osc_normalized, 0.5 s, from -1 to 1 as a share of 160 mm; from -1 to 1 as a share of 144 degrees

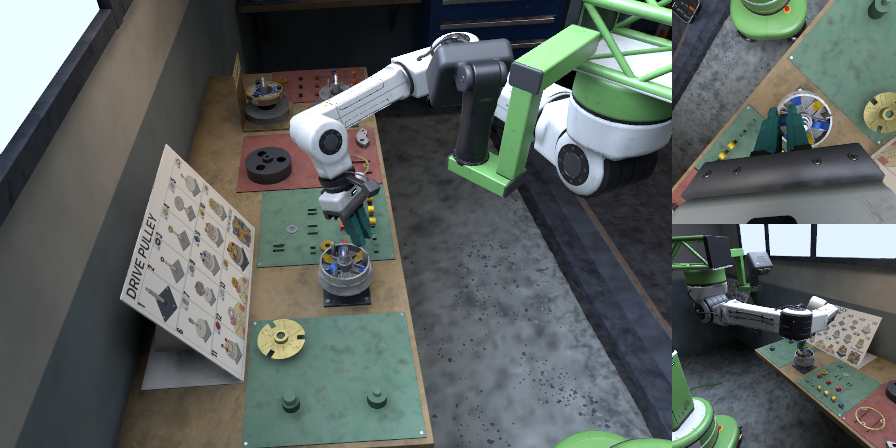R 660 195 147, -33 -9 -94, -19 98 -3, 13. Base. Camera 109 757 914, 54 -49 -68, -70 -72 -4

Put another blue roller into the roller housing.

[-0.063, 0.104, -0.144, -0.001, 0.000, 0.052, 0.85, 0.000, 0.000, 0.000]
